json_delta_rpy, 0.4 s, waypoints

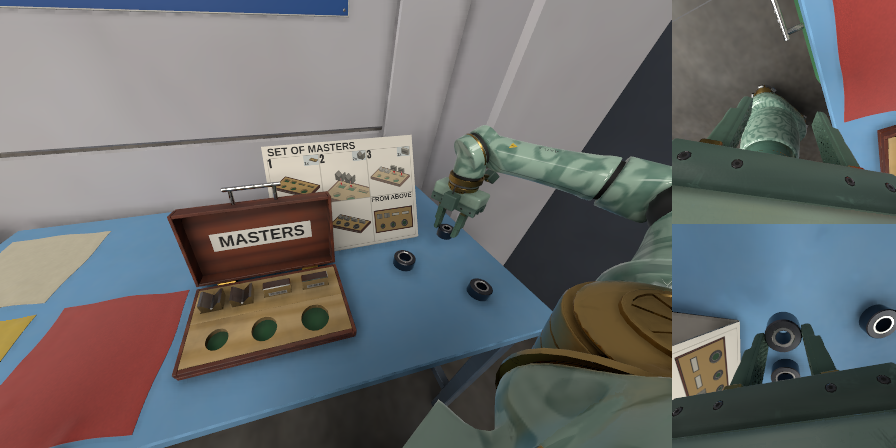R 373 -567 888, 0 0 -100, -100 5 0, 40. L 405 289 909, 1 -1 -100, 51 -86 1, 70. Base. Head -38 38. Camera 189 -53 1261, 62 -48 -62, -62 -79 0

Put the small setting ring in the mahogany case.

{"right": {"position": {"x": 17.9, "y": 149.0, "z": 15.5}, "rotation": {"roll": 0.0, "pitch": 0.2, "yaw": 6.6}, "grip": 0.27}, "left": {"position": {"x": 0.0, "y": 0.2, "z": -0.2}}, "base": {"forward": 0.0, "left": -0.1, "turn_left": 0.0}}
